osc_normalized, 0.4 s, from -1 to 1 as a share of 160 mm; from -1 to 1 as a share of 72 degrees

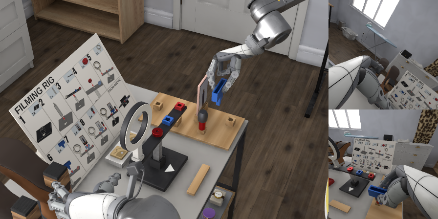R 484 -230 185, 6 52 -85, 99 -11 0, 12, tips 16 36 134, 26 64 135, 7 64 135, -11 46 61. L 618 348 330, 45 -78 -43, -83 -54 12, 104, tips 9 10 133, 25 -112 135, 6 -113 135, -11 -113 131. Base. Camera 249 893 1072, 26 -71 -65, -94 -34 0

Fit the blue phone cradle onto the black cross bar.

[0.326, 0.425, 0.246, 0.000, 0.002, -0.017, 0.99, 0.000, 0.000, 0.000, 0.000, 0.000, 0.000, 0.000, 0.000, 0.000, 0.000, 0.000, 0.000, 0.000, 0.000, 0.000, 0.000, 0.000, 0.000, -1.00, 0.000, 0.000, 0.000, 0.000, 0.000, 0.000, 0.000, 0.000, 0.000, 0.000, 0.000, 0.000, 0.000, 0.000, 0.000]
